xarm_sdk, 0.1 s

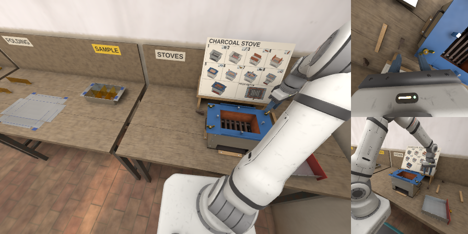R 497 -281 175, -1 1 -100, -51 86 2, 44. Base. Camera 0 158 674, 62 6 -78, 10 -100 0
arm.set_servo_cartesian([497.2, -281.1, 174.9, 179.1, 0.1, -149.2])
arm.set_gripper_position(341)
base.move(0.0, 0.0, 0.0)

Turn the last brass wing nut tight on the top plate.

arm.set_servo_cartesian([474.8, -302.6, 175.3, 179.3, 0.2, -149.2])
arm.set_gripper_position(339)
